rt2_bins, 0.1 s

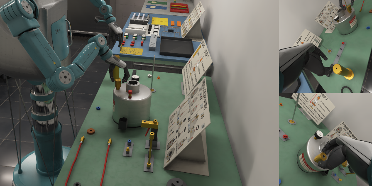R 414 -10 216, 0 -1 -100, 99 11 0, 37, tips 14 20 125, 24 72 126, 7 72 125. L 330 424 250, 0 0 -100, -87 50 0, 18, tips 15 -24 124, 15 -70 125, 6 -44 74. Base. Camera 607 -1321 868, -5 88 -48, 99 10 6

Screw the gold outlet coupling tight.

0 128 128 128 128 128 171 153 128 128 128 128 128 127 128 128 128 128 128 128 128 128 128 207 128 128 128 128 128 128 128 128 128 128 128 128
